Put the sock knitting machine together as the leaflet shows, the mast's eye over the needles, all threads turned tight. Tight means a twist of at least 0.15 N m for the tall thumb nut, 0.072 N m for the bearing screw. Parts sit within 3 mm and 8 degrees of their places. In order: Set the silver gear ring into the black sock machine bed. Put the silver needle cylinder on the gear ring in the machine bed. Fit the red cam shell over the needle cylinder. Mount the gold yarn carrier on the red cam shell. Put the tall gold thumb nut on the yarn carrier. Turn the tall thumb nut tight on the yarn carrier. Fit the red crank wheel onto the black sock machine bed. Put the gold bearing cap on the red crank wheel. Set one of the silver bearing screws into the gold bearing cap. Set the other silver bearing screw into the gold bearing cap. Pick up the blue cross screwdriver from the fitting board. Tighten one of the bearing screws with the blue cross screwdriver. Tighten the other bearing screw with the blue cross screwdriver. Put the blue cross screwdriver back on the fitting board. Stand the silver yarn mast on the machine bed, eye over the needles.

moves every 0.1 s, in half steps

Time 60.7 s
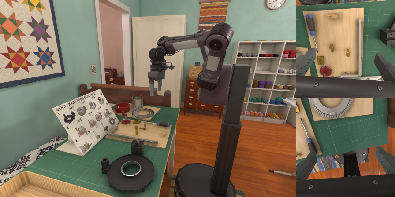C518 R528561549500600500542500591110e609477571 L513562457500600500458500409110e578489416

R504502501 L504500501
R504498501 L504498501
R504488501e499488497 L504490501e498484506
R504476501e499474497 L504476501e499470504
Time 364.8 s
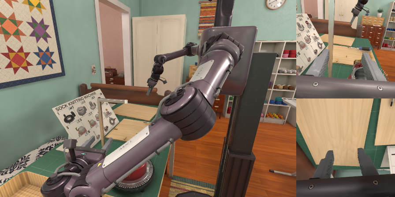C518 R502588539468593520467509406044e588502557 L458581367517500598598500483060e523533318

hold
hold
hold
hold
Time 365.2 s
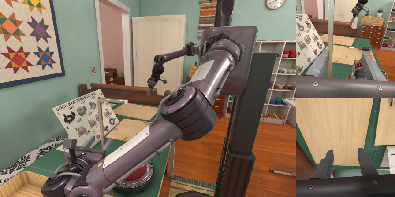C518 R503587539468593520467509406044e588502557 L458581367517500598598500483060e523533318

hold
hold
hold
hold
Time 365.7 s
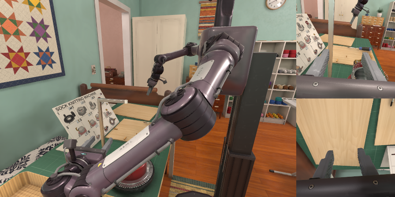C518 R502587539468593520467509406044e588502557 L458581367517500598598500483060e523533318

done
